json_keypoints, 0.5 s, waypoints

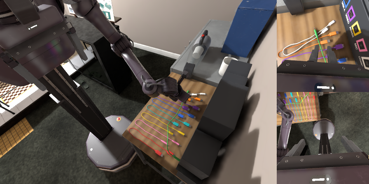R 308 -5 495, 0 0 -100, 0 -100 0, 110. L 483 374 74, 15 55 -82, 96 -26 0, 24. Base. Camera 627 -61 676, -49 41 -77, 77 61 -16
{"right": {"points": [308.7, -4.6, 615.0, 308.5, 60.2, 494.8, 308.5, -69.8, 495.1]}, "left": {"points": [465.1, 308.2, 172.9, 504.4, 368.0, 74.1, 462.0, 379.6, 74.0]}, "base": [0.0, 0.0, 0.000]}

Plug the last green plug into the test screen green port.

{"right": {"points": [308.8, -4.1, 615.0, 308.5, 60.7, 494.8, 308.4, -69.3, 495.1]}, "left": {"points": [467.2, 368.1, 141.6, 493.5, 433.1, 41.7, 449.6, 436.0, 41.8]}, "base": [0.1, -0.1, 0.000]}
